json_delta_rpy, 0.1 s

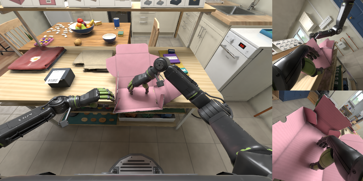R 489 -15 816, 1 1 -100, 0 100 1, 74, tips 15 0 124, 22 89 125, 5 89 125, -12 91 122, -27 90 109. L 396 141 847, 22 -71 -67, -20 64 -74, 42, tips 15 -19 125, 21 -76 125, 4 -75 126, -12 -76 122, -27 -77 109. Base. Head 0 50. Camera 97 1 1301, 64 0 -77, 0 -100 0

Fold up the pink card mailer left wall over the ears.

{"right": {"position": {"x": -0.3, "y": 0.2, "z": 0.2}, "grip": 0.75}, "left": {"position": {"x": -7.4, "y": 14.5, "z": -1.3}, "rotation": {"roll": -1.6, "pitch": -0.8, "yaw": 3.9}}}
